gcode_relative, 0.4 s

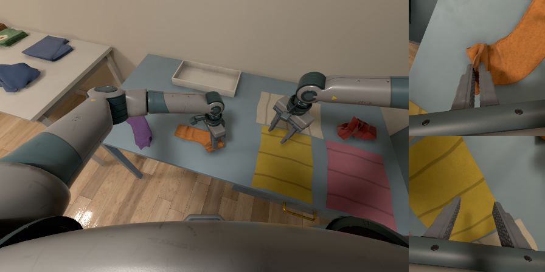R 502 -314 988, 1 0 -100, 84 55 1, 60. L 513 -49 875, -13 -6 -99, 91 39 -14, 8. Base. Head 0 58. Camera 125 -3 1584, 53 0 -85, 0 -100 0

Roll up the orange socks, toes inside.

T2 G91 G1 X15.0 Y7.4 Z3.0 A-3.9 B9.2 C2.4 S6.4
